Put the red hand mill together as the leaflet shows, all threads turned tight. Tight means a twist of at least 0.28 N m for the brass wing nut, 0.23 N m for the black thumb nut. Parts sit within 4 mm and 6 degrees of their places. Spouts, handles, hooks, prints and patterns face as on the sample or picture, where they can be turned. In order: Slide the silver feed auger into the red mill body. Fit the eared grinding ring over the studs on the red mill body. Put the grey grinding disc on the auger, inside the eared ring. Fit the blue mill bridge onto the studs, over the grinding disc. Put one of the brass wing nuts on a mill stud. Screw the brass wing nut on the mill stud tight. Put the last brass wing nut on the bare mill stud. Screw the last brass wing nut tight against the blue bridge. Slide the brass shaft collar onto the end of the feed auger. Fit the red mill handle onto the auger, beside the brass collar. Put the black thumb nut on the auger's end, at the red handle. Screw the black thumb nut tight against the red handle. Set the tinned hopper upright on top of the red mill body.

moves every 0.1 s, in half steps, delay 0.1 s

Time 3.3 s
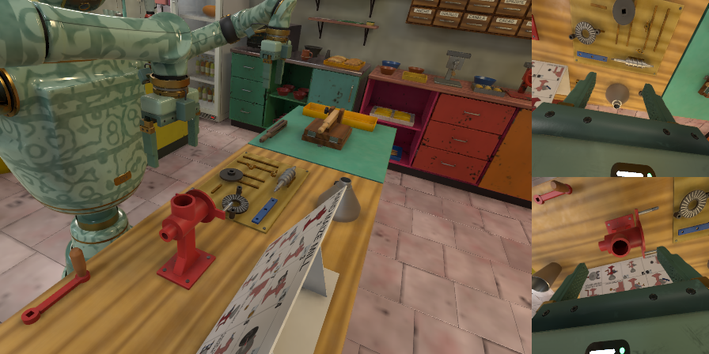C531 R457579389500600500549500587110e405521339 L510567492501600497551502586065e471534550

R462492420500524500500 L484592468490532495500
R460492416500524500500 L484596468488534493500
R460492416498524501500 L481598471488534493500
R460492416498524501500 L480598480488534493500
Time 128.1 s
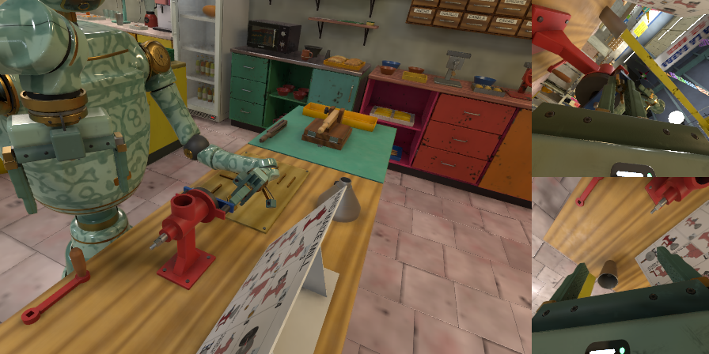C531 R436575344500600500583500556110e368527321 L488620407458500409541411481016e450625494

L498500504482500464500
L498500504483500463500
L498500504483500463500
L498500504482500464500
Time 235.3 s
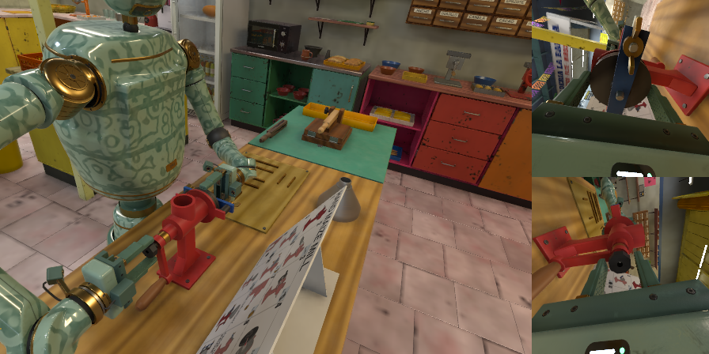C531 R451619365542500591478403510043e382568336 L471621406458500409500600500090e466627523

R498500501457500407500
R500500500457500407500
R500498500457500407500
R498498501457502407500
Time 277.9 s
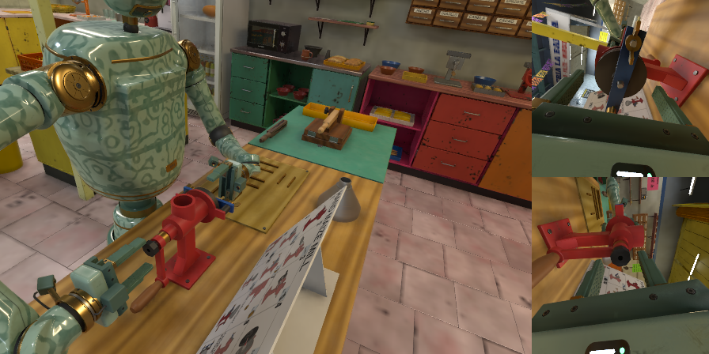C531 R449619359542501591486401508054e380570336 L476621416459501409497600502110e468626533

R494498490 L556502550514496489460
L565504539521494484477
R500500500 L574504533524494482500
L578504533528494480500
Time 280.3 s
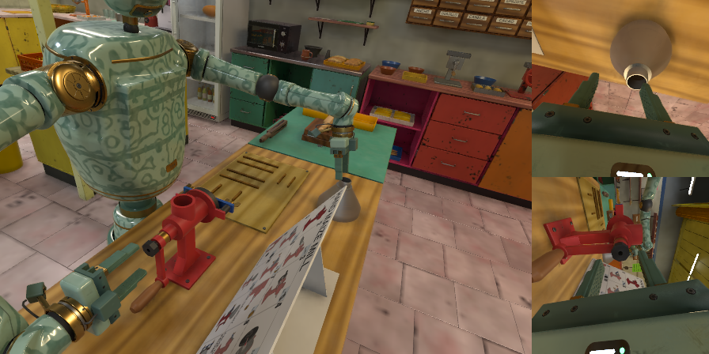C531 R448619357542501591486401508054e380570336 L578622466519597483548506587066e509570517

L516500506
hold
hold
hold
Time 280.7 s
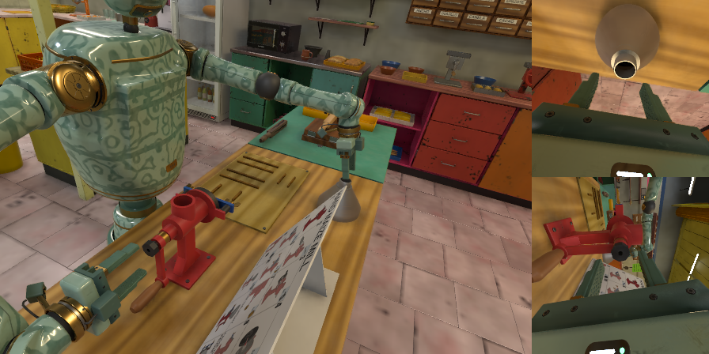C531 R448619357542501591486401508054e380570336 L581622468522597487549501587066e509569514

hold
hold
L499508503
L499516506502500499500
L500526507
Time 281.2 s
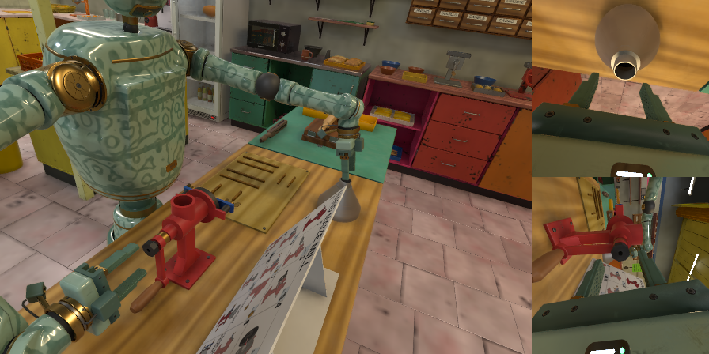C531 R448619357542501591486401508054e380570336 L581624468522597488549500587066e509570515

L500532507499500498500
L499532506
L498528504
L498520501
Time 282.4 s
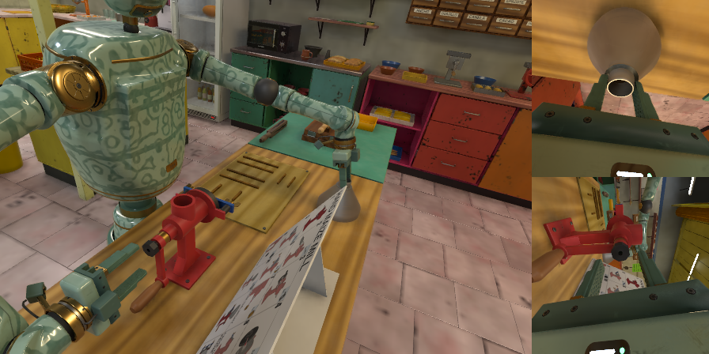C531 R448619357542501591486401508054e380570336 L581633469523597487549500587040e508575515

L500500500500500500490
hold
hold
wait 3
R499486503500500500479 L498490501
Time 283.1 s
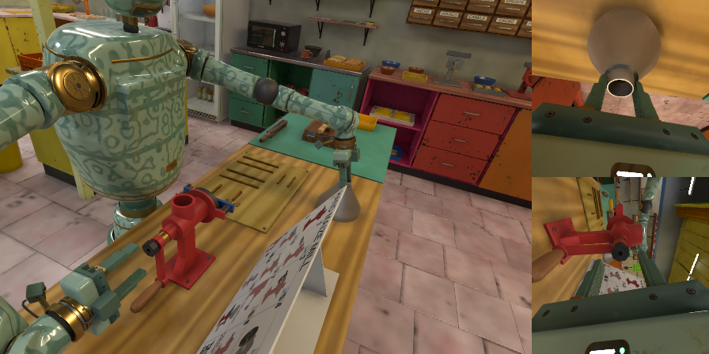C531 R448619357542501591486401508054e380570336 L581633469523597487549500587040e508575515

R502470506501500502500 L498476501
R502446511500500504500 L496456500497498499500
R503428515502500506500 L488440496494498502500
R507418522504500507500 L474428486486498504500
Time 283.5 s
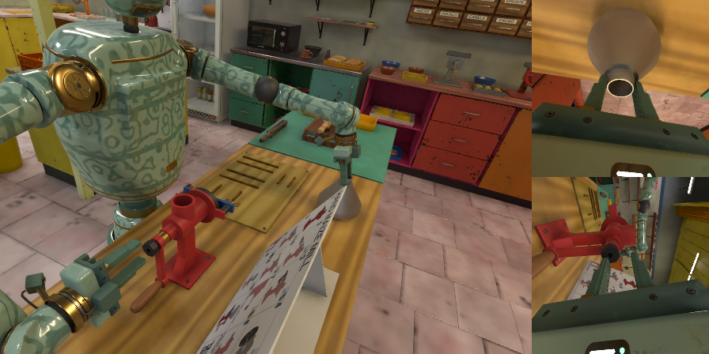C531 R448611359542501591488401507033e377561336 L580626469523596486548501588040e509572519

R508414528504500507500 L459420477477498505500
R510414534504500507500 L443420470469498508500
R512420540504500507500 L430422464466496510500
R515434550504500507500 L422428460464496511500e498498556
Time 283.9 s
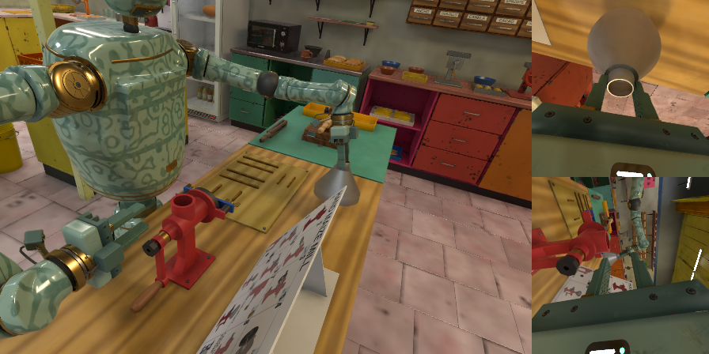C531 R451592365542501591493400504033e373548338 L571610463519593469546519587040e509572531

R519452555504500507500 L417430456464498514500
R517486553506500506500 L414436455464498514500
R516514547505500504500 L412440452464498514500
R511528531502500503500 L409444451463498517500
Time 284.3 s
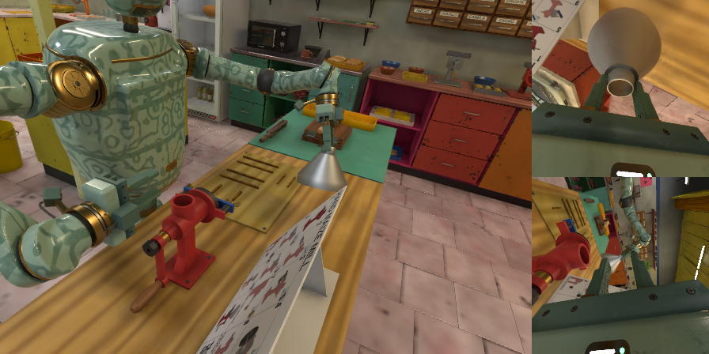C531 R455586377542500591498400501033e372547338 L553595454513583446541545579040e508573541

R505528516 L408444452463500517500
R502518506501500502500 L405446452465500516500
L405450452465500516500
L402454451464502518500
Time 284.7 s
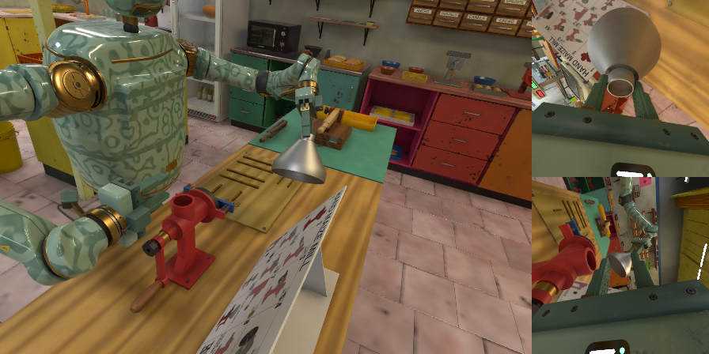C531 R456590380542500591500400500033e374550337 L533583443506567426534568565040e506577545

L402456451464502518500
L403458453464502518500
L403462453467504519500
L400468452467504519500
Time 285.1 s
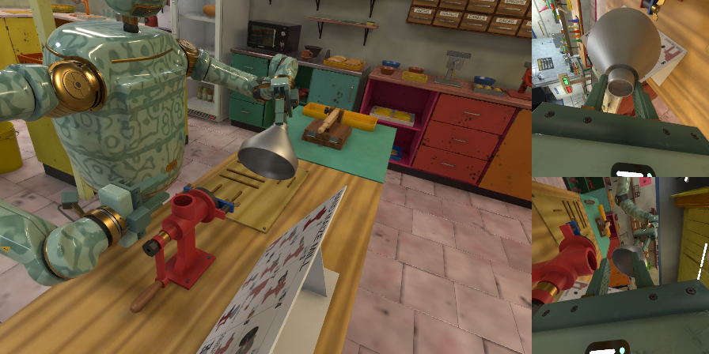C531 R456590380542500591500400500033e374550337 L512574432497546411524587544040e504585543

L399472453467504519500e479564464
L400480455467506519500
L403488456467506519500
L407502460467506519500
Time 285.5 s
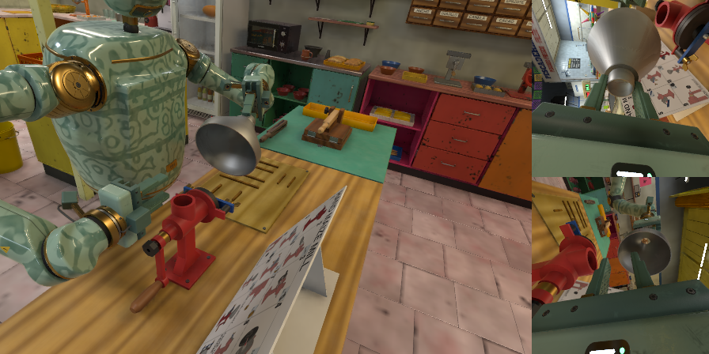C531 R456590380542500591500400500033e374550337 L493570423490526404513596524040e500595536

L418512465470506517500
L441516474479506511500
L461514484487504509500
L482510495
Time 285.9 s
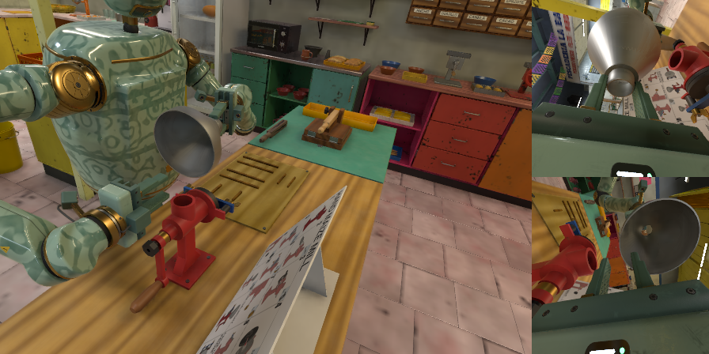C531 R456590380542500591500400500033e374550337 L475572414484502401502600502040e486614527

L494502499
hold
L500500500498500501500
hold
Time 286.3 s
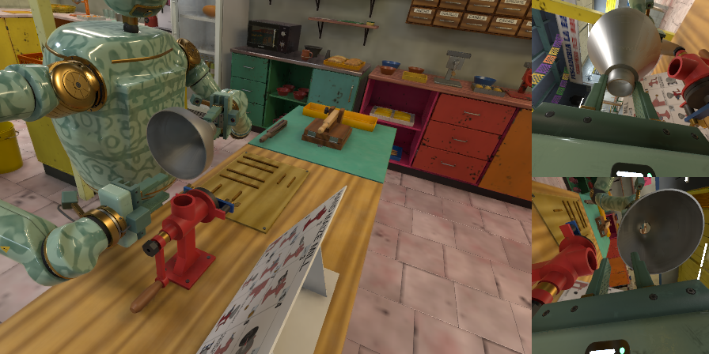C531 R456590380542500591500400500033e374550337 L473573414484500401500600500040e485615527

hold
R503500512498500501500
R509502525
R515502538
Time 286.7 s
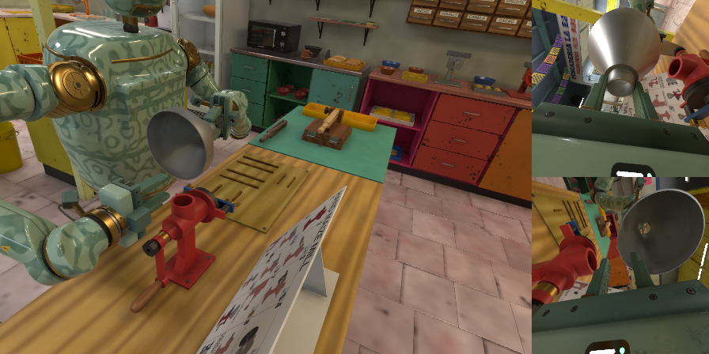C531 R457591382542501591500400501033e374551337 L473573414484500401500600500040e485615527

R518502546498500501500
R515502542
R513500532
R510498522
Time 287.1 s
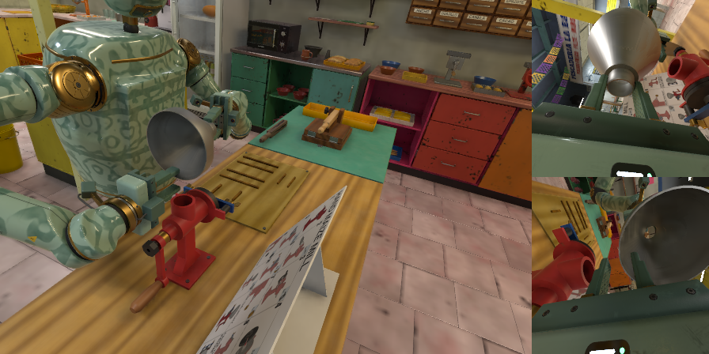C531 R460591391542502591501400501033e376554336 L473573414484500401500600500040e485615527

R504498514
R502500506
hold
hold
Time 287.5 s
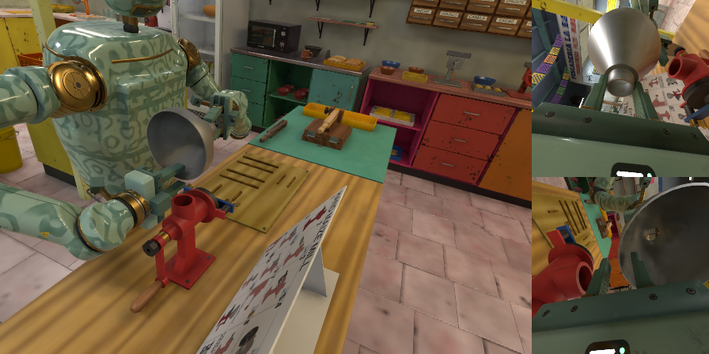C531 R461591393542502591501400501033e376555336 L473573414484500401500600500040e485615527

R500498500500502500466
hold
R498500501500500500500
hold
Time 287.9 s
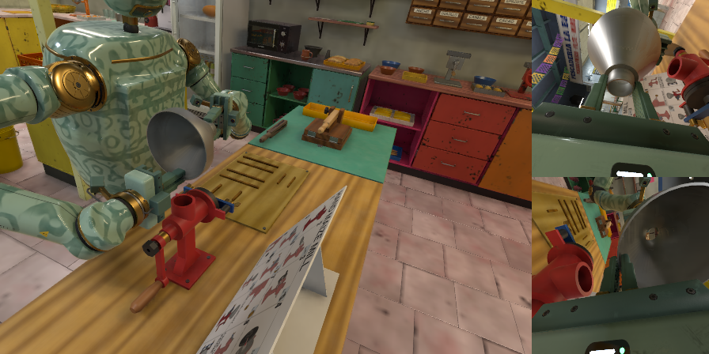C531 R462591393542501591501400501006e376555336 L473574414484500401500600500040e485615527

hold
hold
L498496501499500498527
hold
hold
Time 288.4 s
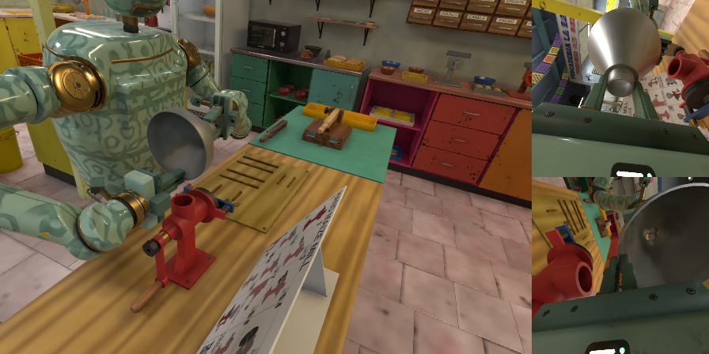C531 R461591393542501591501400501006e376555336 L473573414484500401500600500058e485615527

hold
hold
hold
R497498495 L504500509
R495498489 L507500519
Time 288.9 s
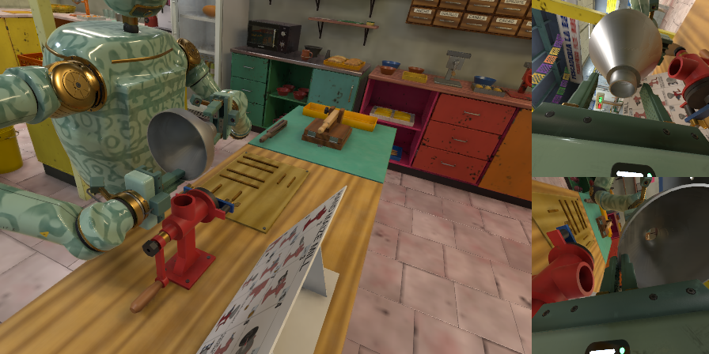C531 R461591393542502591501400502006e376555336 L473573414484500401500600500067e485615528

R492494484494500499500 L513500532
R491490479489500498500 L519500545
R495484484482498497500 L524500551
R499476491472498497500 L525506553
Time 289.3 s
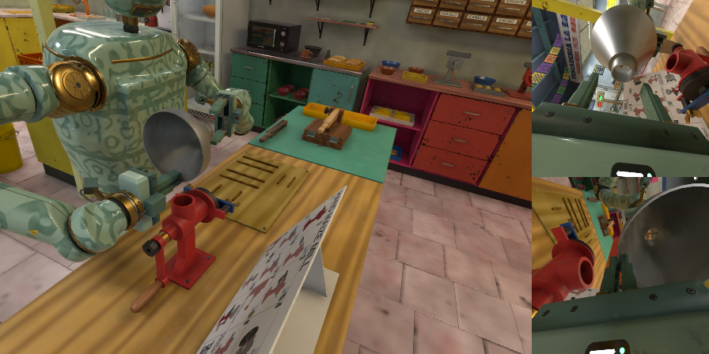C531 R460590389542507590500400508006e374550337 L477573422484500401500600500067e487612539

R502472496466498496500e485466510 L522518550
R502472499466496496500 L519528545
R502470496466494496500 L514530534e482496550
R504470495466494496500 L510526522e484502531
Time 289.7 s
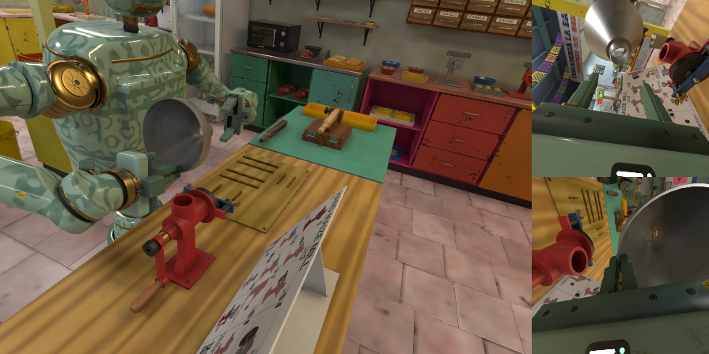C531 R460584388540529587497406533006e371542339 L482578432484500401500600500067e485609552

R505470492466494496500 L504516509
R505470492466492496500
R505470492466490496500 L500500500
R506472494467490497500
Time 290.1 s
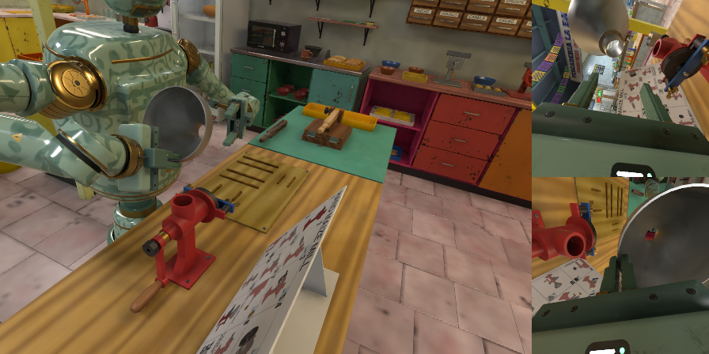C531 R461578386537551578492418557006e371537340 L483581434484500401500600500067e483609554

R506472491468490499500
R505470490468488499500e519460507
R507470488468488499500e524432518
R508470490468486499500e527426523
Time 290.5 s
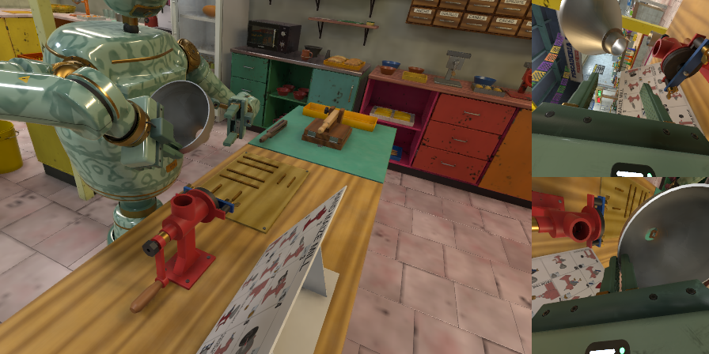C531 R463572384530569566485435575006e375527342 L483581434484500401500600500067e484609554

R510470489467486500500e530434524
R510470486468486502500e532436527
R510472486469484503500e534438531
R512474485469484503500e533442533
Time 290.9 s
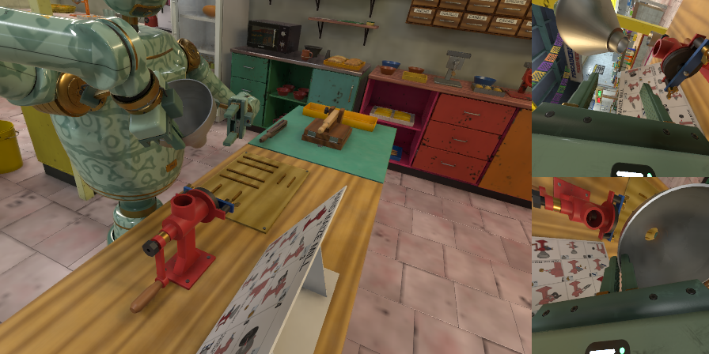C531 R465566381523584549477455586006e381513348 L483581434484500401500600500067e483609554

R515476483469484503500e536446534
R517480482470482505500e540458529
R517490482471482507500e543466527
R519502481471482507500e545474521
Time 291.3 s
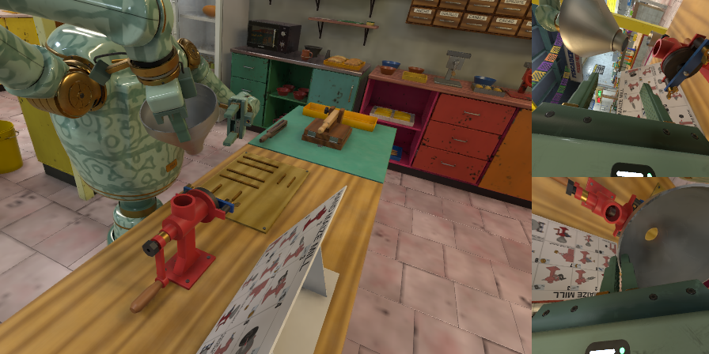C531 R469561378514594530466476591006e390503355 L483581434484500401500600500067e483609554

R515514483469482508500e544484512
R509526485470482509500e542494506
R504534488475484509500e536502501
R502538492479486509500e533508496
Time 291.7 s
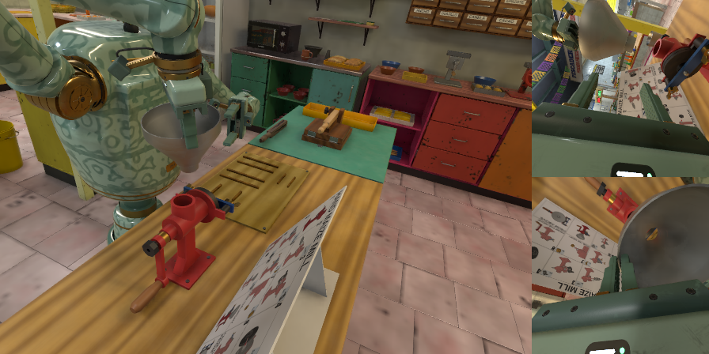C531 R472565374504599509454493589006e399501357 L483581434484500401500600500067e484609554

R500540496487490506500e525516487
R499538498494494502500e518522479
R499530498e511518484
R498520501500500500500e508512490
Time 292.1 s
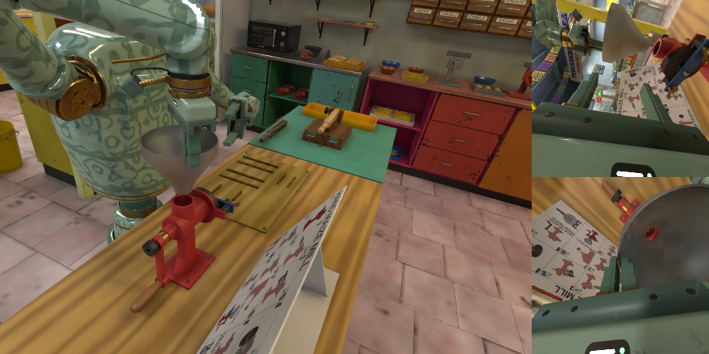C531 R472574373500600500448500586006e403504354 L483581434484500401500600500067e483609554

R498510501e505506497
Re503502501
hold
hold
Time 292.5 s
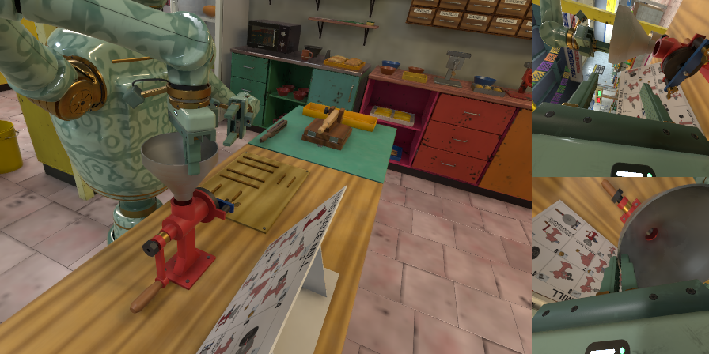C531 R472576373500600500449500586006e404505353 L483581434484500401500600500067e483609554

R498498501498500501500
R499502503
R498508504498500501500
R497510502498500501500
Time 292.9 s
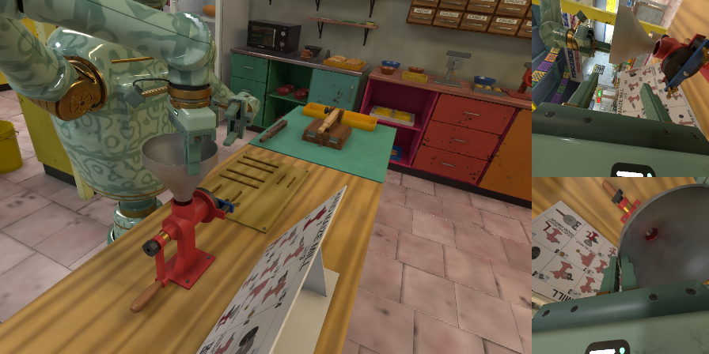C531 R472577373500600499449501586006e404504354 L483581434484500401500600500067e483609554

R498510501
R498510501
R498510501
R498508501
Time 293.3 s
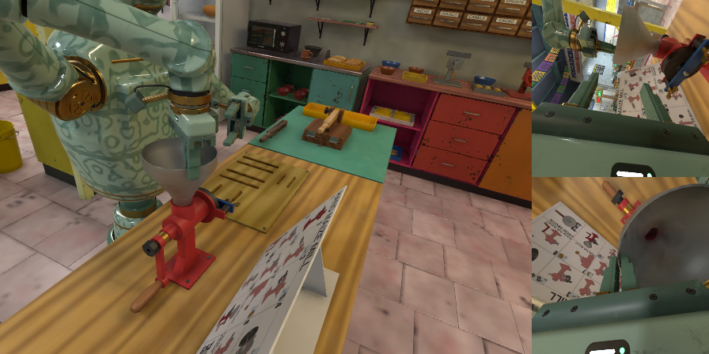C531 R472580373500600498449501586006e405505354 L483581434484500401500600500067e483609554

R500508500
R500510500
R498510501
R498510501
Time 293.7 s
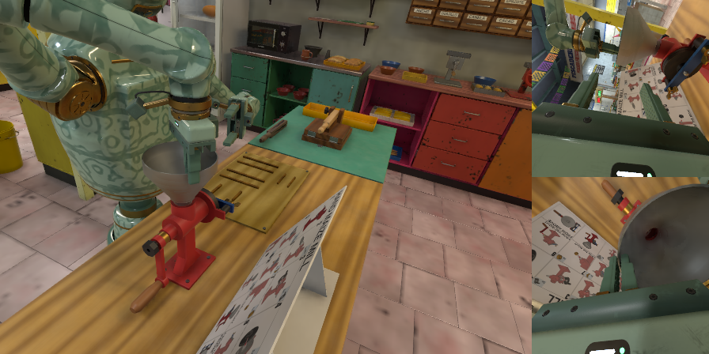C531 R472582373499600498449501586006e406506353 L483581434484500401500600500067e483609554

R498510501
R500510500
R500508500
R498508501
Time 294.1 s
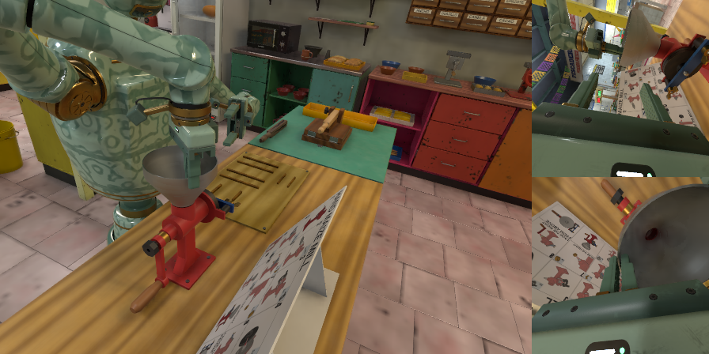C531 R472585373499600498449501586006e406506353 L483581434484500401500600500067e483609554

R498508501
R498498501500500500500
hold
hold
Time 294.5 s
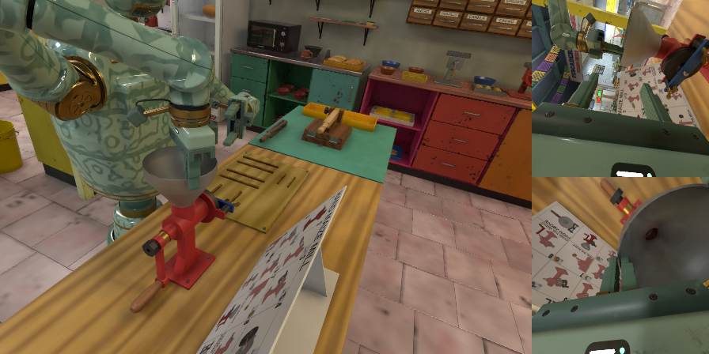C531 R472585373499600499449501586006e406507353 L483581434484500401500600500067e483609554

hold
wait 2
R500500500498500501524
hold
hold
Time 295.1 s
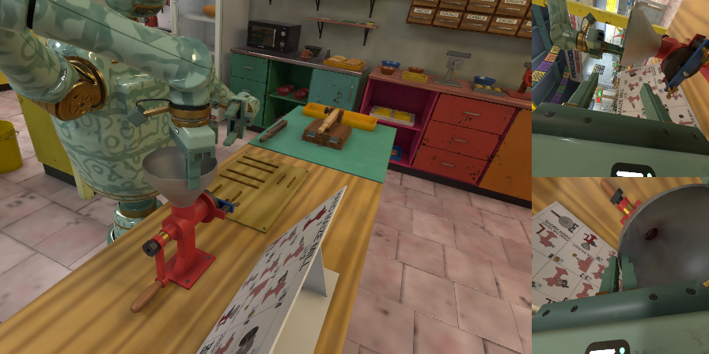C531 R472585373499600498449501586030e407506353 L483581434484500401500600500067e483609554

hold
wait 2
R498492501
R498482501
R500470500
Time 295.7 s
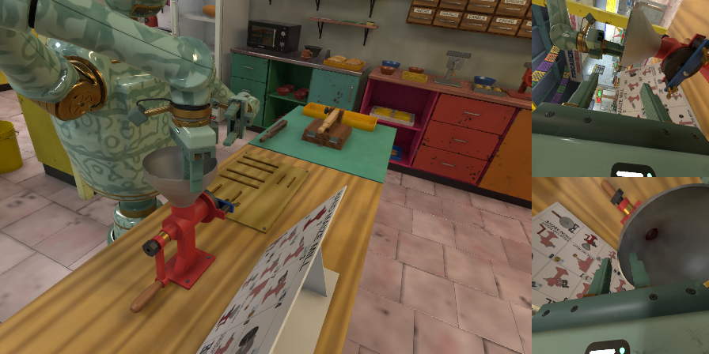C531 R472584373499600498449501586030e406506353 L483581434484500401500600500067e483609554

R498460497
R493460485
R486466471
R477474453
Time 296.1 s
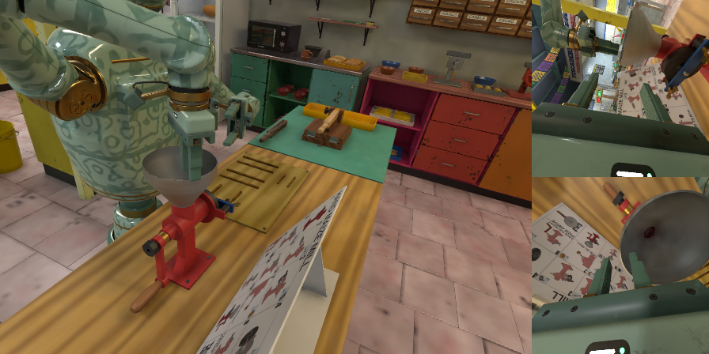C531 R471577372499600498449501586030e403504354 L483581434484500401500600500067e483609554

R474484445
R478490455
R485494469
R493498485
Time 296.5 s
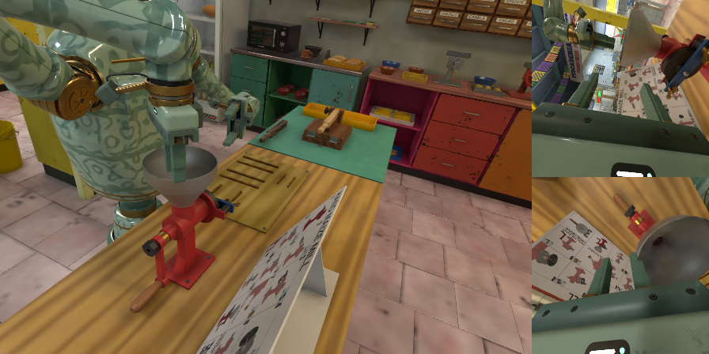C531 R466572361499600499449501586030e395506352 L483581434484500401500600500067e483609554

hold
hold
hold
hold
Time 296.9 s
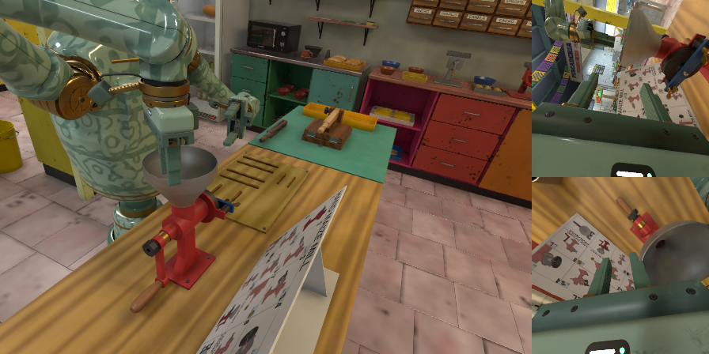C531 R466572360499600498449501586030e395506352 L483581434484500401500600500067e483609554

hold
hold
hold
hold
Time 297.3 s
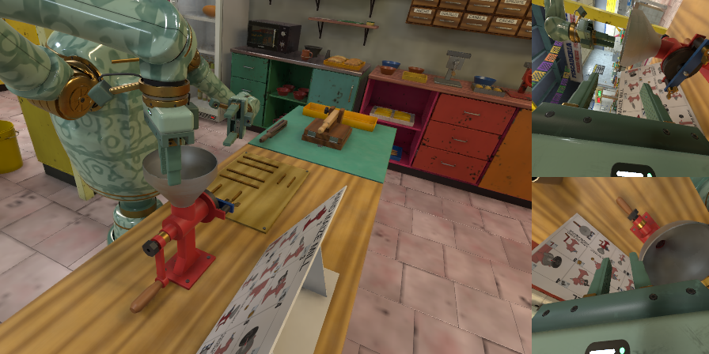C531 R466572360499600498449501586030e395506352 L483581434484500401500600500067e483609554

hold
hold
hold
hold
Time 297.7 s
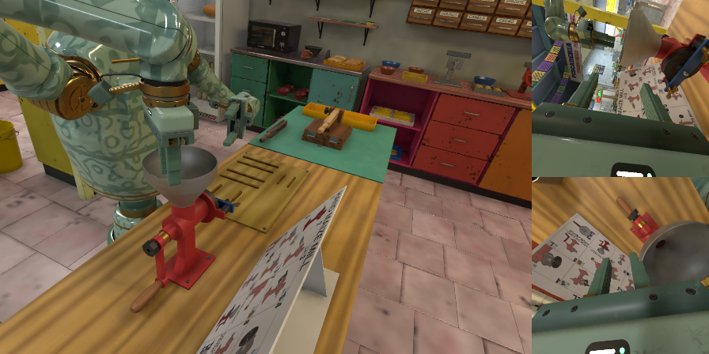C531 R466572360499600498449501586030e395506352 L483581434484500401500600500067e483609554

done
